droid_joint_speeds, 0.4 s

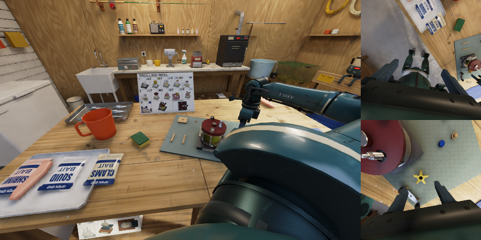R joints 81 123 -85 106 -86 87 -24, 180 -604 123, -1 1 -100, 13 -99 -1, 68. L joints 160 3 -121 63 -20 108 -130, 352 19 512, 0 0 -100, 0 -100 0, 110. Torso joints 447. Base. Head -47 35. Camera 89 -65 492, 55 -60 -57, -74 -68 0

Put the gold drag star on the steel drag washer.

[-0.02, -0.05, -0.31, -0.03, -0.08, -0.31, -0.73, 0.39, 0.00, 0.00, 0.00, 0.00, 0.00, 0.00, 0.00, 0.00, 0.001, 0.000, 0.000, 0.000, 0.00, 0.00]
